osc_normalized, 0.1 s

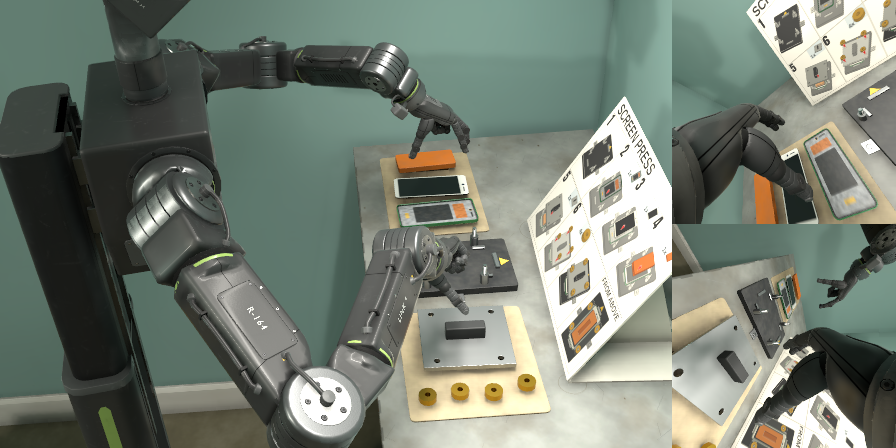R 465 -146 130, 56 -9 -82, 16 99 0, 81, tips 13 -11 103, 20 89 104, 5 90 105, -8 34 55, -18 32 50. L 539 213 153, -1 0 -100, -100 1 1, 81, tips 13 11 103, 20 -89 104, 5 -89 105, -9 -33 57, -18 -33 50. Base. Camera 144 -1103 992, 12 80 -59, 98 -19 -7

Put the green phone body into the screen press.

[0.000, 0.000, 0.000, 0.000, 0.000, 0.000, -1.00, 0.000, 0.000, 0.000, 0.000, 0.000, 0.000, 0.000, 0.000, 0.000, 0.000, 0.000, 0.000, 0.000, 0.000, 0.000, -0.016, -0.005, -0.043, 0.029, 0.040, -0.110, -1.00, 0.000, 0.000, 0.000, 0.000, 0.000, 0.000, 0.000, 0.000, 0.000, 0.000, 0.000, 0.000, 0.000, 0.000, 0.000, 0.000, 0.000, 0.000]
